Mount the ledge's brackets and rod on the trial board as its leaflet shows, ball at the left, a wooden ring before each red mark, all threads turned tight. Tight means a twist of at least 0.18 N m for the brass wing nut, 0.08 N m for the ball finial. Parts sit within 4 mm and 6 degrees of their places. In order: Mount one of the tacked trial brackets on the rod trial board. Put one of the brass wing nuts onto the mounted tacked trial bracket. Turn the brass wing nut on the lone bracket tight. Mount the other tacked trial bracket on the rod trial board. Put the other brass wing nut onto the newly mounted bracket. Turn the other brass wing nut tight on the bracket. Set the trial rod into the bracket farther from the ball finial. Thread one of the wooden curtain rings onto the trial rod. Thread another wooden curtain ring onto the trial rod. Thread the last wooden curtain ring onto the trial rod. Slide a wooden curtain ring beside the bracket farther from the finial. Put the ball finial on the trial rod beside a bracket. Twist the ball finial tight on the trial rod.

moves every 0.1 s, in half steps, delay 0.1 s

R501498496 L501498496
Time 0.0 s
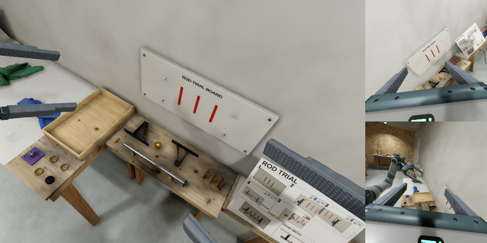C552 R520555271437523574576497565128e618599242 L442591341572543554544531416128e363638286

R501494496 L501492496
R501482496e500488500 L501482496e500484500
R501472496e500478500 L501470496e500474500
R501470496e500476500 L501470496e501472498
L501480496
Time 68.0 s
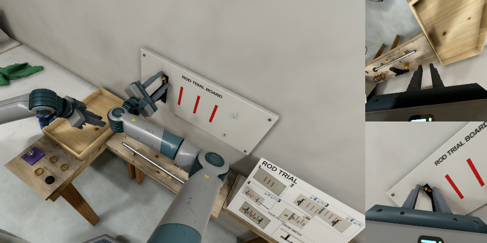C552 R500644413552500585564566461044e536639309 L436692386546581536438500579025e325660343

R503498497431500388500e497402536
R503498497450500419500
hold
R504498495488502483500
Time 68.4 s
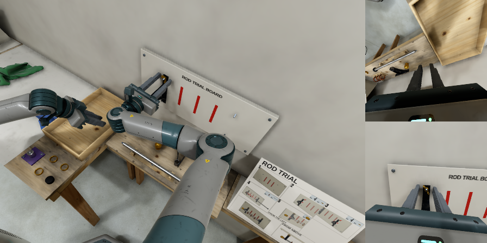C552 R500644413552499585585505448044e537624315 L435692386546581536438500579025e325660343

R503498497495500496463
hold
hold
hold
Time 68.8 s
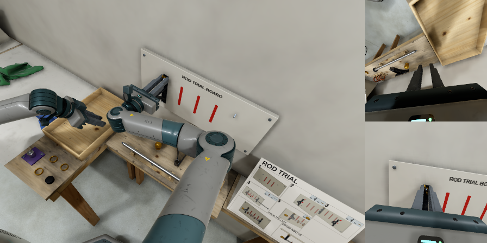C552 R500644413552500585585500448012e537622316 L436692386546581536438500579025e325660343

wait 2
R501498496524500537500
R501498496545500575500
R501498496566500604500
R501496496571500616500e492596468
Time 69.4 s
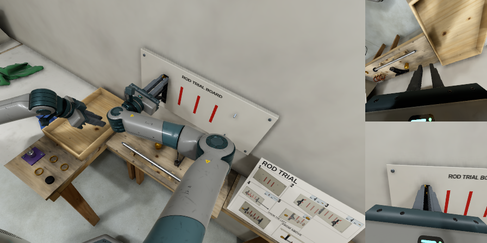C552 R500644413552500585584518449012e537626314 L436692386546581536438500579025e325660343

R501496496574502618500
R501496496573502620500
R501496496573502620500e472594465
R501496496574500618500
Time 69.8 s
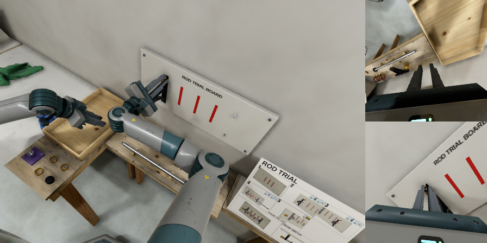C552 R500644413552500585550581469012e536642309 L436692386546581536438500579025e325660343

R501496496574500618500e462586464
R501496496574500618500
R501496496573500620500e451580466
R501496496573500620500
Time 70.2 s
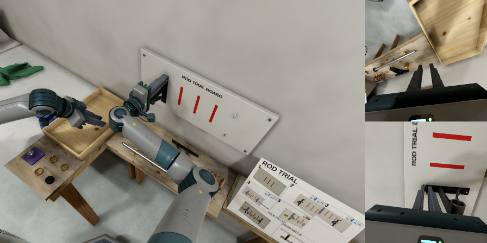C552 R500644413552500585486599508012e530656302 L436692386546581536438500579025e325660343

R501496496573500620500e441572468
R501496496573500620500
R501496496573502620500e433562469
R501496496573502617500
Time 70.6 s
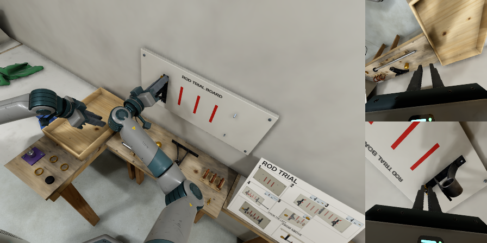C552 R500644413552500585431558542012e521669297 L435692386546581536438500579025e325660343

R501496496569502612500
R501496496566500604500e430544475
R501496496562500598500
R501496496559500596500e435532479
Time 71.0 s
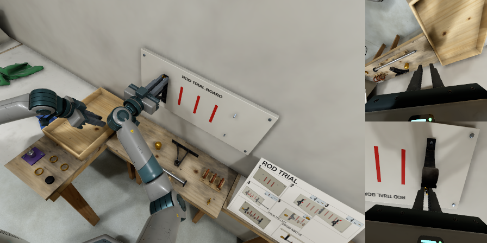C552 R500644413553500585416488552012e509678292 L435692386546581536438500579025e325660343

R501496496559500596500
R501496496559500596500e428526481
R501496496559500596500
R501498496556500591500e430518485
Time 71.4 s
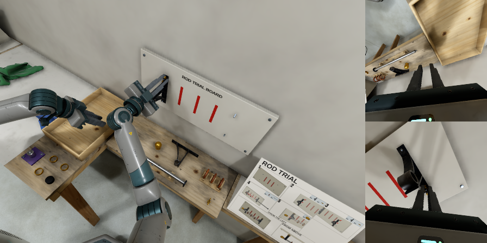C552 R500644413552500585438432539012e498683288 L435692386546581536438500579025e326660343

R501498496541500567500
hold
hold
hold
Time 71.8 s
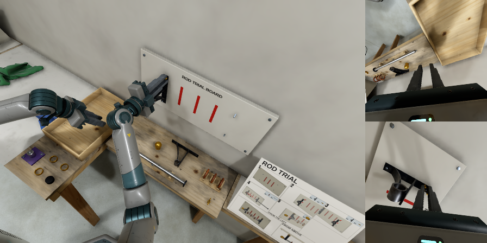C552 R500644413552500585470406519012e490686286 L435692386546581536438500579025e326661343

hold
hold
R501498496502500504522
hold
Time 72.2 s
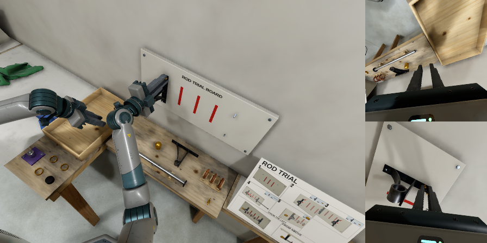C552 R500644413552500585472406518012e489686285 L436692386546581536438500579025e326661343

hold
hold
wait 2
R499498492
R494496485
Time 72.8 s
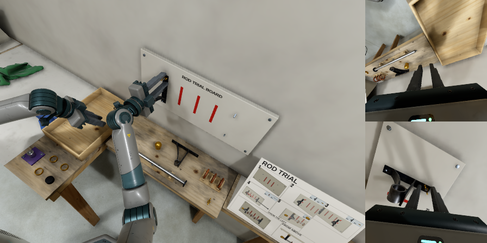C552 R500644413552500585473405517034e489686285 L436692386546581536438500579025e326661343

R485496470
R473496453
R463496434e483520466
R454492417e505520465
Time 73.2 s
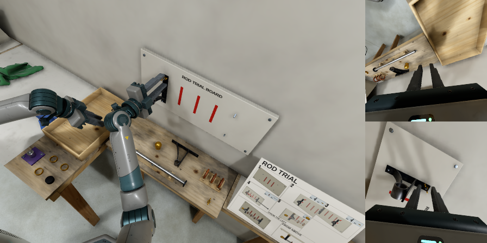C552 R498644409552501585473405517034e487688283 L436692386546581536438500579025e326661343

R447492406e504522463
R444492401e500522462
R449494410e504518470
R459494426e511510480
